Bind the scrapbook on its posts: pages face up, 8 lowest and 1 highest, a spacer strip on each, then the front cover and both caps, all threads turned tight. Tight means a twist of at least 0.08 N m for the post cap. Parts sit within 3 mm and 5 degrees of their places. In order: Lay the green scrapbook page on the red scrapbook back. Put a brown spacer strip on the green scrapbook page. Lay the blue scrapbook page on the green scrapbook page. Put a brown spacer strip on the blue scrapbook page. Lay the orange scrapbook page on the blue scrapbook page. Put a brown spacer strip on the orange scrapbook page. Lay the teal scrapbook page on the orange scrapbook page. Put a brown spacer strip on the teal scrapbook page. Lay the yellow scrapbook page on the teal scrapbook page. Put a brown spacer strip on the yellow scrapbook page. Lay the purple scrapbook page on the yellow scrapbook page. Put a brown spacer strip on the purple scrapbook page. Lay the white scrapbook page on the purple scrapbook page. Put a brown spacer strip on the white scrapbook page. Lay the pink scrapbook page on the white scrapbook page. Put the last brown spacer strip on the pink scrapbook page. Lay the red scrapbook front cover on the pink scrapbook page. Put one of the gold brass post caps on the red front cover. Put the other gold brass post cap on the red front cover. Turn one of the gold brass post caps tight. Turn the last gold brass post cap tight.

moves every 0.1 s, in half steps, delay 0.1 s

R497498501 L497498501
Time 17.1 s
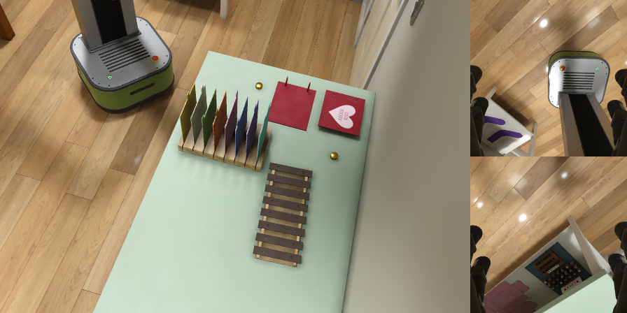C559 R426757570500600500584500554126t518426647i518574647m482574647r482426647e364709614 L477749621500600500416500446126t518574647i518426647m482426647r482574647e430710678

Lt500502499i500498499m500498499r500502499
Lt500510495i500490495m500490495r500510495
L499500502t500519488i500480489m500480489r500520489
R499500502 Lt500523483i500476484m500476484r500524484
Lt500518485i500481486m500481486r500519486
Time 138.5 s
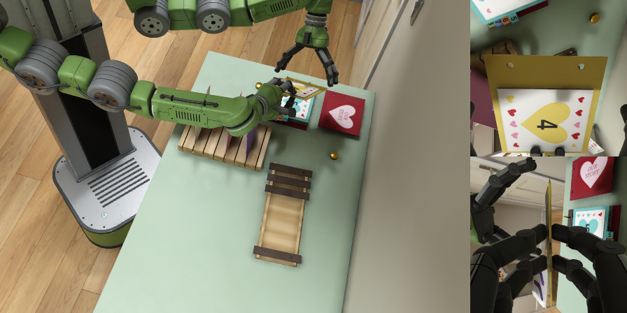C559 R550742447557546568494585448000t518494646i518508645m482508646r482493646e438711422 L566752471494585447582474449126t518586640i518414639m482414640r482586640e495720501

L493522485t500489506i500510506m500511506r500490506
L495512492t500487506i500513507m500513506r500487506
L494504498t500490504i500513505m500512505r500487505
Lt500494501i500509502m500508502r500496502
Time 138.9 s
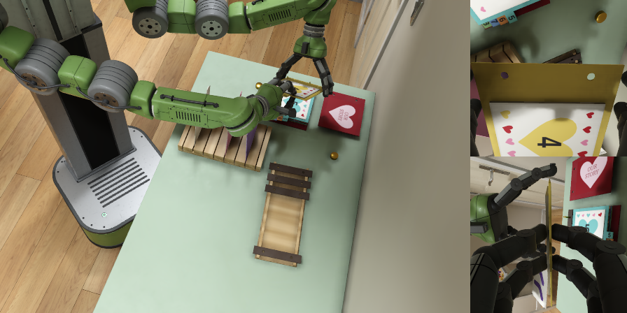C559 R550742447557546568494585448000t518494646i518508645m482508646r482493646e438711422 L566757467493585447582474448126t518577645i518421644m482423644r482578644e495724500

Lt500504498i500502501m500508503r500499501
Lt500501500i500506503m500513504r500493503
Rt500515493i500477487m500476487r500523488 Lt500495502i500511505m500518505r500485505
R495500502t500504499i500494498m500494498r500506498 L499498502t500492503i500511504m500516504r500484505
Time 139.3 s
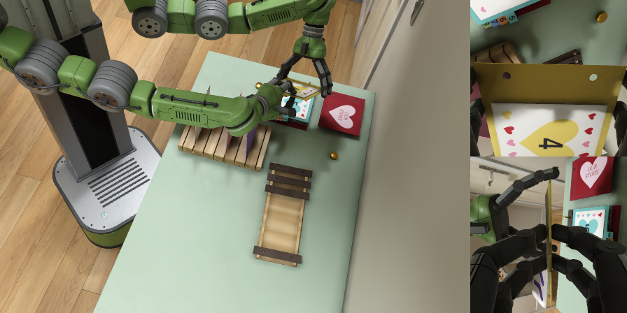C559 R550742447557546568494585448000t518493646i518508645m482508646r482493646e438711422 L565758467493585447582474448126t518577644i518426646m482427646r482577645e495724500

R497500503t500499500i500501500m500501500r500499500 Lm500515504
R498500506i500501500m500501500 L501500503
R495498502t500499499i500501499m500501499r500499499 L500500504i500509503
R486492491t500498499i500502499m500502499r500498499 L504502508
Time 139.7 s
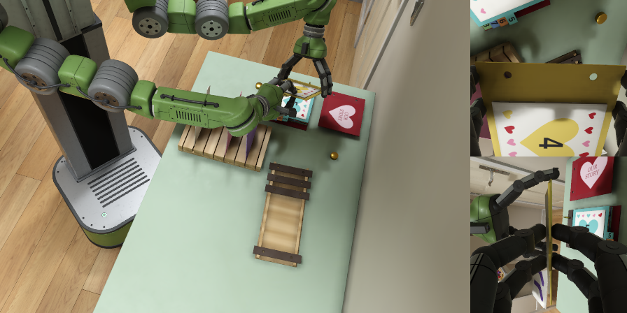C559 R550742448557546568494585448003t519491646i518510646m482510647r482491647e438711422 L566758468493585447582474448126t518576645i518427646m482428646r482576645e495724500

R475482476498500499500t500497499i500503499m500503499r500497499 L507504511500498500500
R461476462490496498500t500497500i500503500m500503500r500496500 L506504513
R453478455477488498500t500497501i500502501 L502504511
R452492457456476497500 L502502507
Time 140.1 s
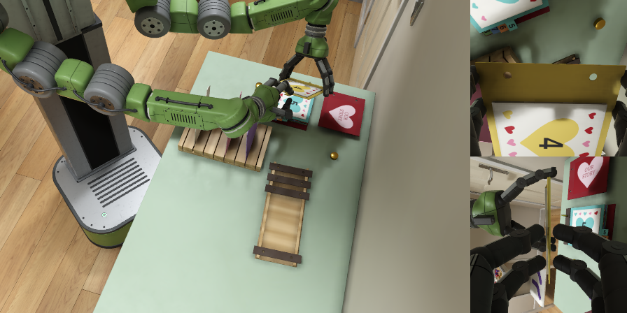C559 R546740443557548567495583445008t519488645i518513645m482512646r482488646e435713421 L568760470493585447582474449126t518576645i518427646m482428646r482576645e496725501

R455506462440464495500t500498501i500501501m500501501
R456510464433456496500r500499501
R456512464434450501500
R454512464437446504500e521464508 Lt500492503i500508503
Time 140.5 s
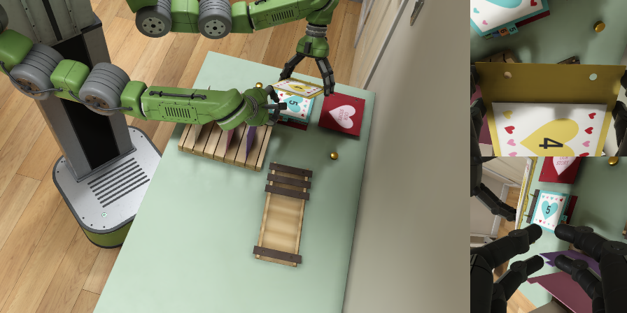C559 R536741433544571555514555418012t519486647i518514646m482514647r482486646e434710420 L568760471493585447582474449126t518576645i518427646m482428646r482576645e497725501

R453512465440444507500e525466514
R453514465442440513500e524462515
R456514464445436516500e525460518 Lr500484505
R455516466452436520500e525464520
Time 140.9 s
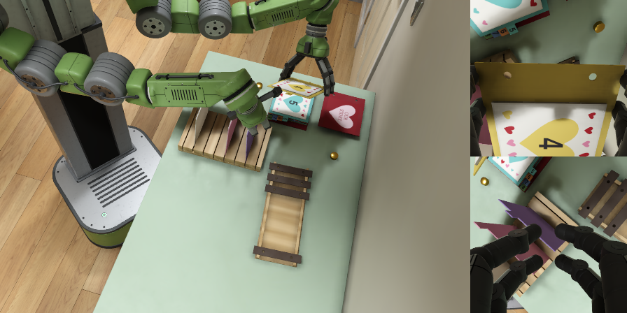C559 R526745425522592532549518415012t519486647i518514646m482514647r482486647e438703422 L568760471494585447582474449126t518575645i518426646m482427646r482576645e497725501

R456514469457440523500e523472519
R465508479470452519500e516482519
R475506486480470514500e515488512
R485502494491486507500e510492508
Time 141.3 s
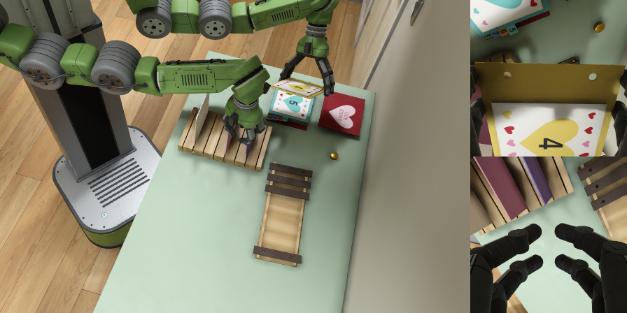C559 R518749417500600507579504439012t519486647i518514646m482514647r482486647e442698426 L568760471494585447582474449126t518575645i518426646m482427646r482576645e497725501

hold
hold
R496498500
Li500508502m500515504
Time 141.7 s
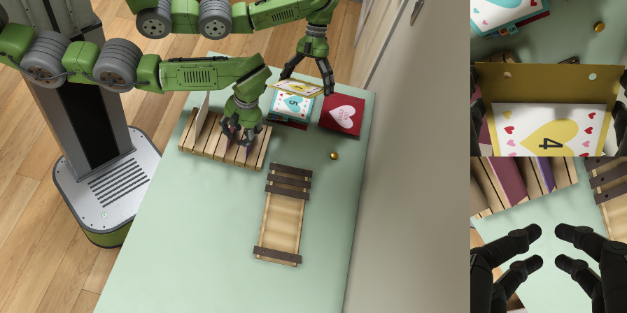C559 R517749416496600503583505444012t519486647i518514646m482514647r482486647e443698427 L568760471494585447582474449126t518575645i518426646m482427646r482576645e497725501

B500500502
B502498513
B505495529
B508492546
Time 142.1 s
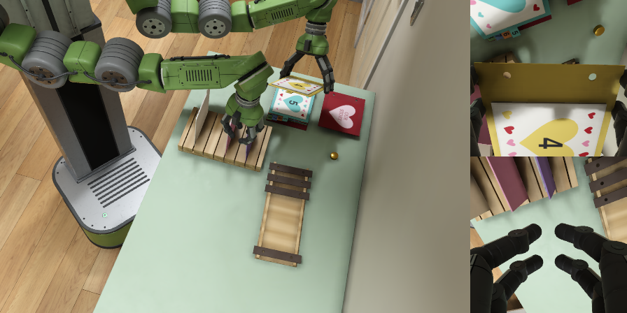C559 R518749419496600503584505446012t519486647i518514646m482514647r482486647e444698427 L569760475495585447583474451126t518575645i518426646m482427646r482575645e497725502

B509490557
B510489562
B510490561
B509491554
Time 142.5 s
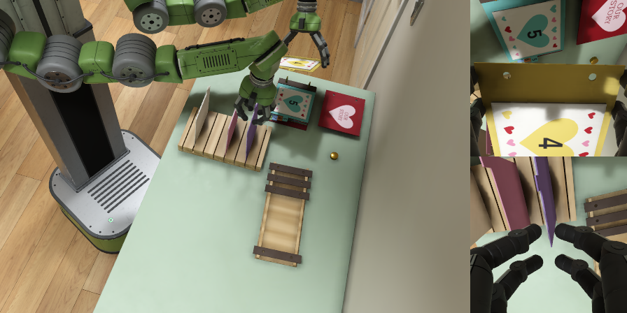C559 R527749436496600502592505462012t519486647i518514646m482514647r482486647e452698431 L567760499504585447591474466126t518575645i518426646m482427646r482575645e492725514

B507493540
B504496523
hold
hold
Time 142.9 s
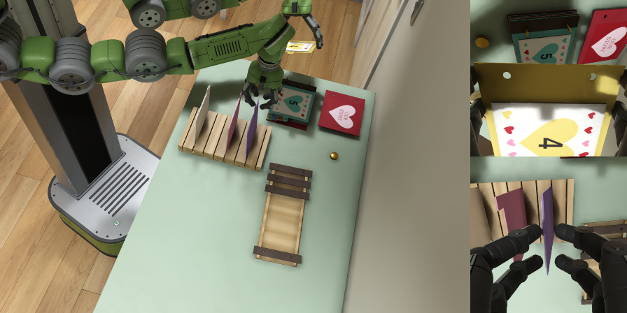C559 R531749447496600502596505471012t519486647i518514646m482514647r482486647e458698435 L564760514510585447594474476126t518575645i518426646m482427646r482575645e487725522

hold
hold
hold
hold
R497504486500498500500 L499520485512500502500
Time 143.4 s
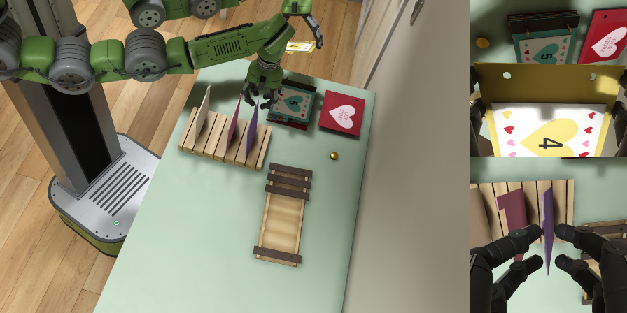C559 R531749447496600502596505471012t519486647i518514646m482514647r482486647e458698435 L564760514510585448594474476126t518575645i518426646m482427646r482575645e487725522

R497510473 L504546467526498505500
R496508475498498499500 L509574448540498508500
R496504483 L513590437550498510500
L512594434552498509500
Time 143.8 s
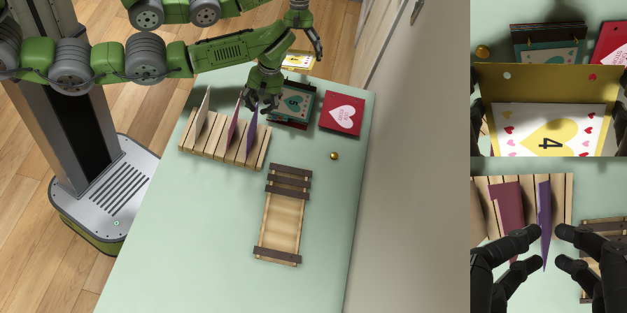C559 R531751443496600501596505472012t519486647i518514646m482514647r482486647e458699433 L566770508506593463595483473126t518575645i518426646m482427646r482575645e488730515

L512586440548498507500
L506560460537498505500
L502532477521498501500
L497512490509500499500
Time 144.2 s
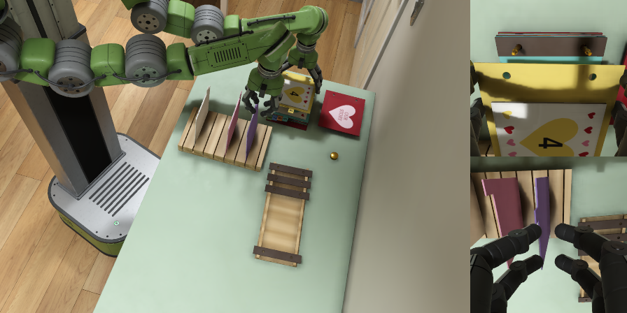C559 R532751442496600501596504473012t519486647i518514646m482514647r482486647e458699433 L569789497499600496596500471126t518575645i518426646m482427646r482575645e492736502

L495502496503500499500
hold
hold
L498498499
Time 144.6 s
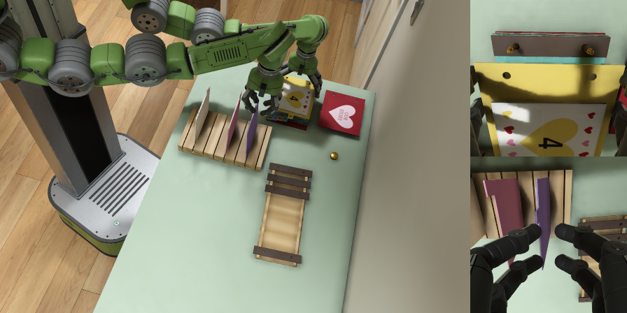C559 R531751442496600501596504473012t519486647i518514646m482514647r482486647e458699433 L569791496500600500596501471126t518575645i518426646m482427646r482575645e492736500

hold
R494498498
Lt500492503i500507503m500514504r500483505
hold
hold
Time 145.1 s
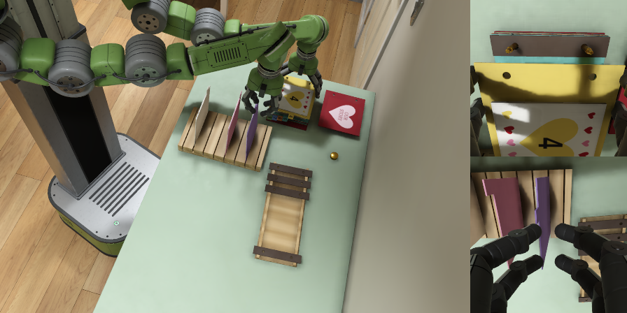C559 R532751442496600501596504473012t519486647i518514646m482514647r482486647e458699432 L569791496499600500596501471126t518575645i518426646m482427645r482575645e492736500

R487504501500500494500 L500496511
R479512505498498489500 L503498520i500509503m500516505r500485505
R472524507496498488500 L502502522501500498500
R474530507498498489500 L502506518
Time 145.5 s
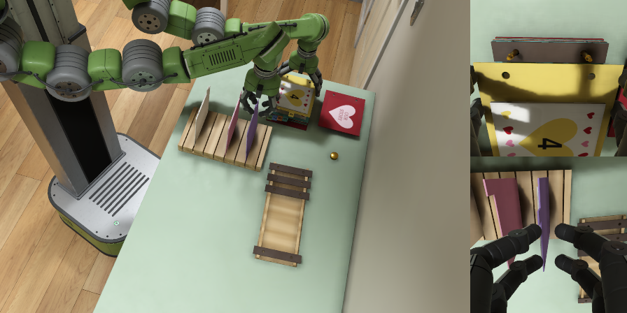C559 R530753442500600500596500473012t519486647i518514646m482514647r482486647e454705433 L569791498499600500596501471126t518574646i518425646m482426645r482574646e492736501

R483538504498500493500 L500512511
R494542500 L499516504
R498538499 L498524499
R500530500 L498528499t500495502i500507503m500512504r500489504
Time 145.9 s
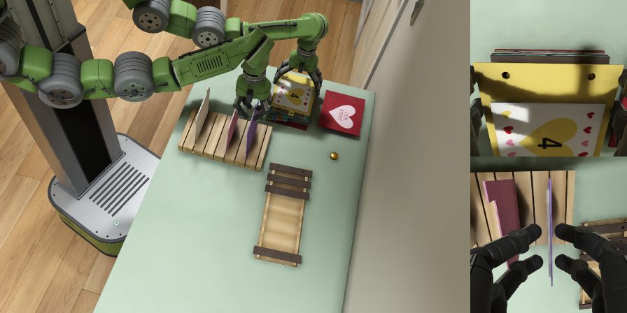C559 R527760443506600499596494473012t519486647i518514646m482514647r482486647e449716433 L570794501500600501596500471126t518574646i518425646m482426645r482574646e493737502

R498520499 L498522499t500498501i500502501m500504502r500496502
R496512499 L496514500t500501500i500499500m500499500r500501500
L496504500t500501500i500499500m500499500r500501500
Lt500502499i500498499m500499500r500501499
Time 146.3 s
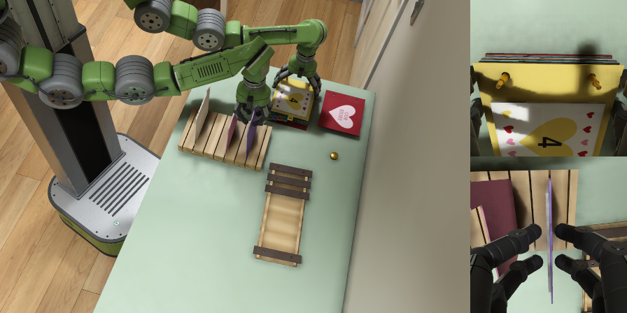C559 R528766443505600499596495473012t519486647i518514646m482514647r482486647e448718433 L570799501500600501596500471126t518575646i518424645m482425645r482576646e492739502

Lt500502499i500498499m500498500r500502499
Rt500503500i500498500m500497500r500503500 Lt500505497i500495497m500494497r500505497
Rt500505500i500496500m500495500r500506500 Lt500509494i500491494m500490494r500509494
Rt500505500i500496500m500495500 Lt500510493i500490493m500490493r500510493
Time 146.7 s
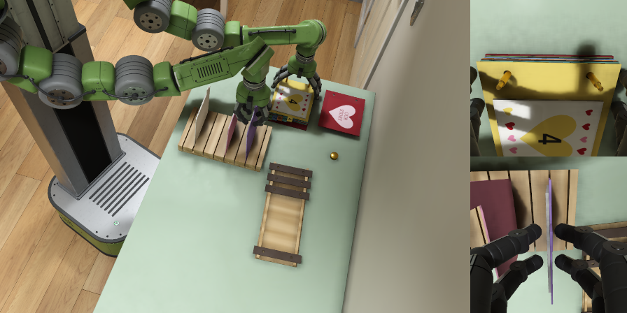C559 R528766443506600499596494473011t519486647i518514646m482514647r482486647e448718433 L570799501500600501596500471126t518578644i518421644m482422644r482578644e492739502

Rt500505500i500496500m500494500r500506500 L496498499i500493495
Rt500505500i500496500m500497500r500506500 Lt500503498
Rt500500499i500495500m500499499r500501499
Rt500509495i500487494m500485493r500514493
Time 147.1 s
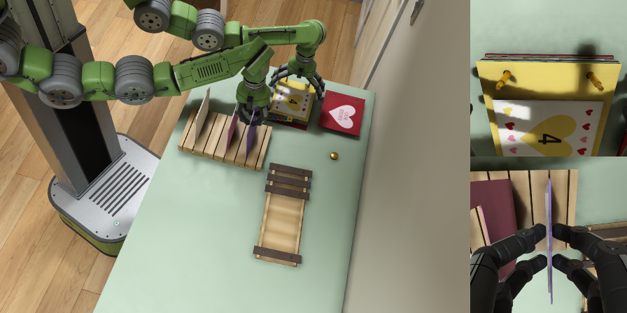C559 R528766443506600499596494473002t519492647i518510647m482510648r482492648e448718433 L570799501500600501596500471126t518588637i518412638m482412638r482588638e492739502

Rt500518490i500474485m500471484r500527484
Rt500525485i500466477m500463476r500536476
Rm500465476
Rm500465477
hold
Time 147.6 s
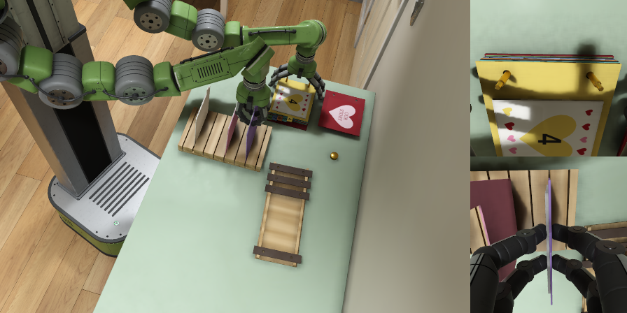C559 R528766443506600499596494473000t519493646i518508646m482508646r482493646e448718433 L570799501500600501596500471126t518588638i518412638m482412638r482588638e492739502

hold
R496490500 L497486501
R496478500 L496474499500496500500t500497503i500503502m500503502r500498502
R493458497 L497464486499484502500t500495503i500505503m500505503r500496503
R489440489 L499460470499468504500t500495503i500505503m500505503r500496503
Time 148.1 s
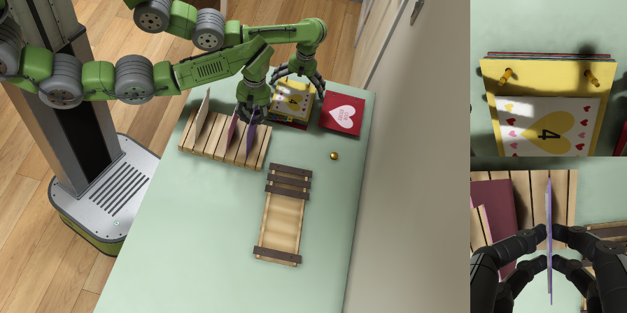C559 R528764443506600499596494473000t519494646i518508646m482508646r482493646e448717433 L570797501500600501596500472126t518587638i518412638m482412638r482588638e492738502

R484436464 L500470449497446507500t500496502i500504502r500496502
R476442438502502501500 L499484429494430511500t500494502i500508503m500507503r500492503
R470448414507508498500 L498486418493422512500t500502499i500499500m500499500r500499501
R461452400507514498500 L496484413493420514500t500499500i500503502m500503502r500496502
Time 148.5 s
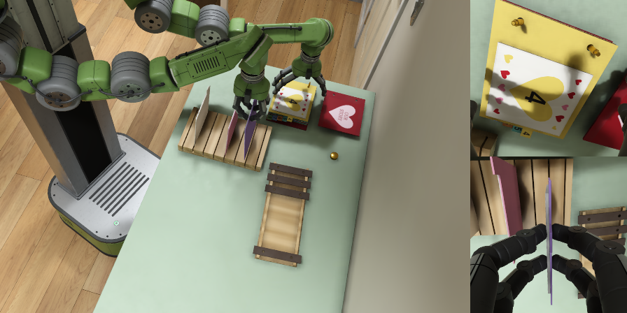C559 R525751436506600499596494473000t519494646i518508646m482508646r482493646e447712429 L570791490495600497599505510126t518581642i518418641m482418641r482582641e496732498

R444460398502514501500e454468451 L493482410494420517500t500497501i500507503m500507503r500492503e516476485
R428468407497512503500 L492480407494420517500t500501500i500499500m500500501r500501500
R428480430494510504500 L491478405496420518500m500497499
R441492452494506504500 L489480404497420518500r500506498
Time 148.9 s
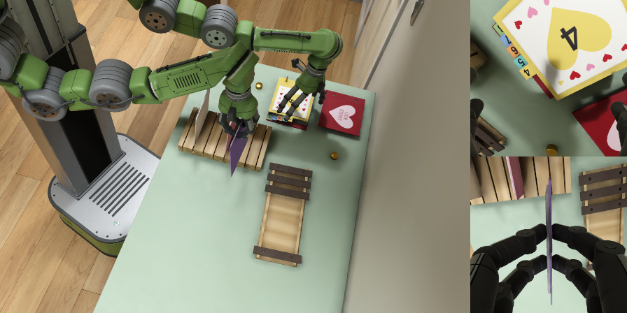C559 R514743415507600501593494464000t519494646i518508646m482508646r482493646e437708419 L570788470488598487575517564126t518580642i518423644m482422643r482577644e501725492

R465498474e478490492 L488482401497420518500e510478478
L488484401497422520500
L486486399498422523500
L484486400500422523500e508476460
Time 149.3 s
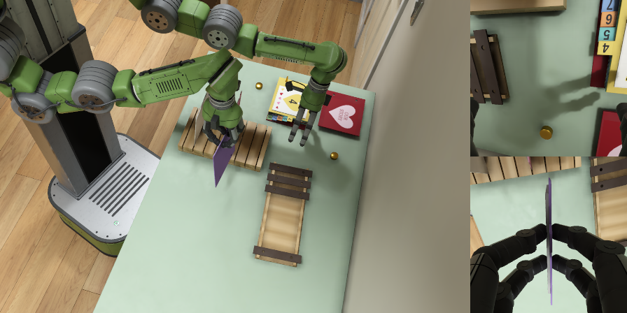C559 R506742408506600498592494461000t519494646i518508646m482508646r482493646e431706417 L568784448484596477522526594126t518583641i518417642m482418642r482582642e503718484

L481490403500422523500e501490462
L478494404500422523500e498494465
L477500408499424525500
L475508414498424527500
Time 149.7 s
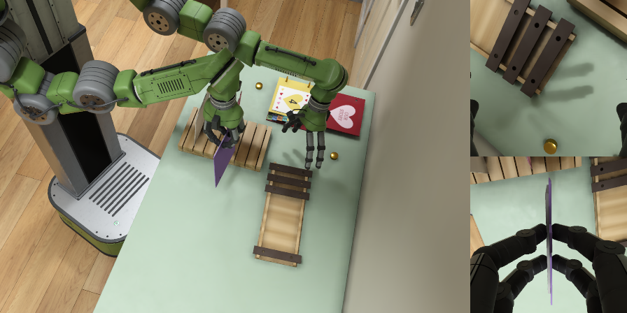C559 R506742408505600498592494462000t519494646i518508646m482508646r482493646e431706417 L565783426483593468461524589126t518583641i518417642m482417642r482582642e504715475

L473514417498422527500
L471522423498424527500
L471528429497430526500
L470532438495436524500
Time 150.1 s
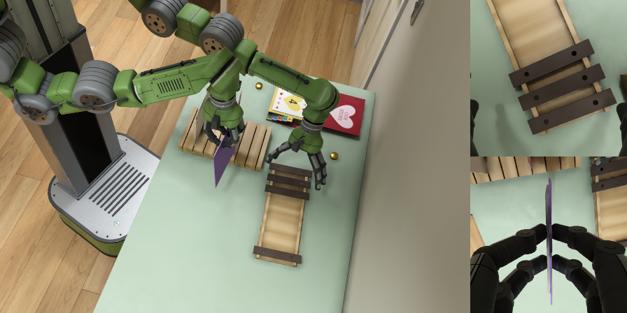C559 R506742408505600498592494462000t519494646i518508646m482508646r482493646e431706417 L560786407485590458415511552126t518583641i518417642m482417642r482582642e502713469

L477526459496456516500
L485514482497478507500
hold
Rt500523487
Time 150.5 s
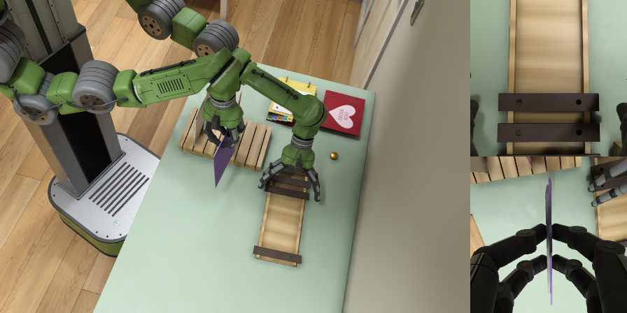C559 R506742408505600498592494462000t519494646i518508646m482508646r482493646e431706417 L556792397489587452402500521126t518583641i518417642m482417642r482582642e499716466

hold
L497498501500500500500
hold
Le492540505
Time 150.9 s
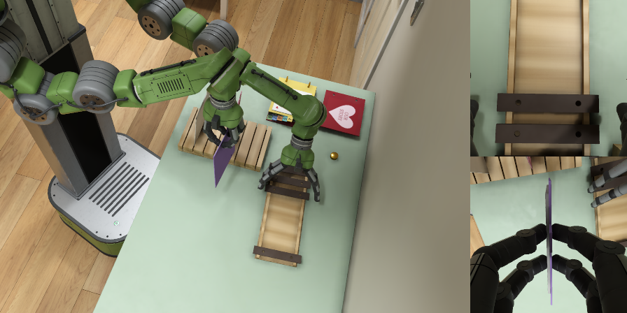C559 R506742408505600498592494461000t519494646i518508646m482508646r482493646e431706417 L556792397489587451402499520126t518583641i518417642m482417642r482582642e499716466

hold
hold
L495498502
R497500501 Le489544507
Le489544507
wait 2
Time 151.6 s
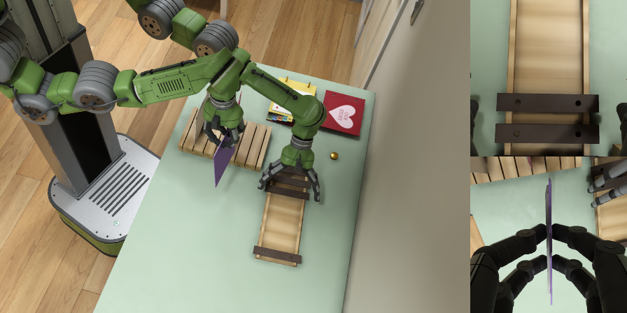C559 R506742408505600498592494461000t519494646i518508646m482508646r482493646e431707418 L556792397489587452402499520126t518583641i518417642m482417642r482582642e498716466

L495508502
L495520502498500499500
L496530500
L496534500t500496503i500503502m500503502r500497502
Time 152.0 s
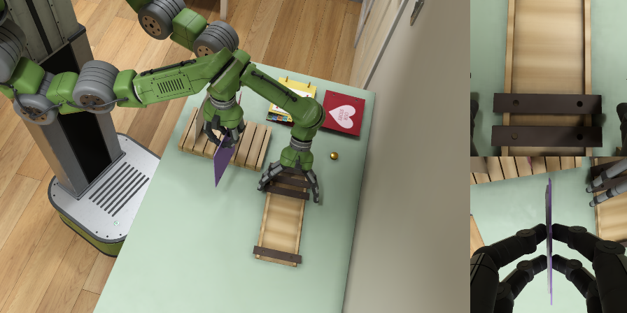C559 R506742408505600498592494461000t519494646i518508646m482508646r482493646e431707418 L556795397489586451402499521126t518583641i518417642m482417642r482582642e499717466

L496524500t500490506i500509505m500509505r500491505
L496512500t500494503i500506503m500506503r500494503
L495504502t500496502i500506503m500506503r500494503
Li500505502m500505502r500495502
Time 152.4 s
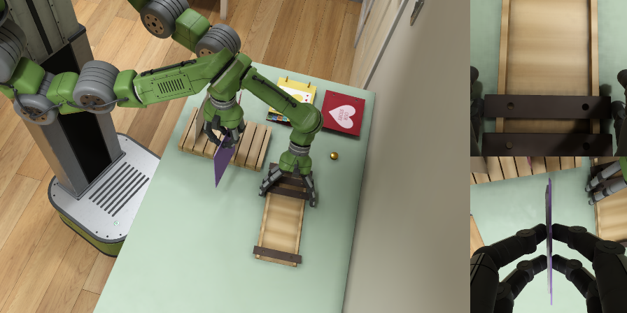C559 R507742408505600498592494461000t519494646i518508646m482508646r482493646e431707418 L556800397489586451402499521126t518576646i518424645m482423645r482576645e500718465

Lm500499500r500501500
Lt500497501
L496498500t500499500i500504501m500503501r500497501
Rt500522487i500467477r500535476 Lt500495502i500510503m500511504r500489504
